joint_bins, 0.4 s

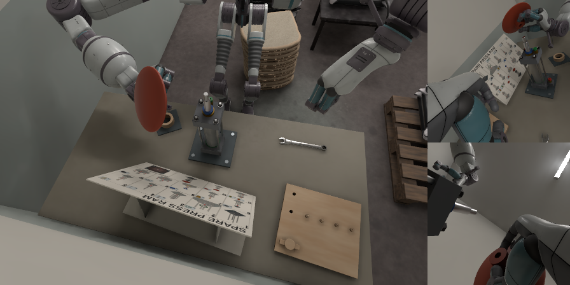R joints 122 61 -98 117 -93 -57 117, 767 -129 346, 88 30 37, -48 48 73, 18, tips 28 31 133, 26 82 136, 9 56 78. L joints 149 67 -88 108 106 -72 0, 693 279 303, -1 0 -100, -72 70 1, 10, tips 24 -37 133, 26 -79 135, 9 -55 93. Torso joints 285. Base. Camera 1070 88 789, -42 -13 -90, -16 98 -6

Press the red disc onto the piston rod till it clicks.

143 122 122 123 84 145 124 5 128 128 128 128 128 128 128 128 128 128 128 128 128 128 128 128 21 128 128 128 128 128 128 128 128 128 129 128 128 128
